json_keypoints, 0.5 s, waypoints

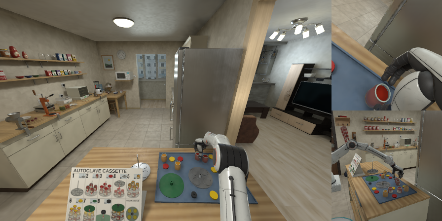R 838 -146 79, 1 -1 -100, 100 3 1, 59, tips 22 26 177, 33 106 178, 9 107 178, -14 57 94, -31 56 85. Base. Camera 36 156 819, 93 0 -37, 0 -100 0
{"arm": {"points": [836.9, -144.8, 198.9, 798.7, -146.9, 78.5, 877.7, -144.5, 79.3], "thumb": [21.6, 26.2, 176.8], "index": [33.4, 106.4, 177.7], "middle": [8.6, 106.9, 178.0], "ring": [-13.9, 57.1, 93.9], "little": [-30.5, 55.6, 84.8]}, "base": [0.0, 0.0, 0.000]}

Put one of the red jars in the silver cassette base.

{"arm": {"points": [837.2, -144.4, 177.4, 804.7, -146.3, 57.0, 872.5, -144.3, 57.8], "thumb": [21.1, 31.8, 176.8], "index": [33.4, 101.3, 177.7], "middle": [8.6, 100.0, 178.0], "ring": [-13.9, 57.1, 93.5], "little": [-29.9, 55.3, 84.6]}, "base": [0.1, -0.1, 0.000]}
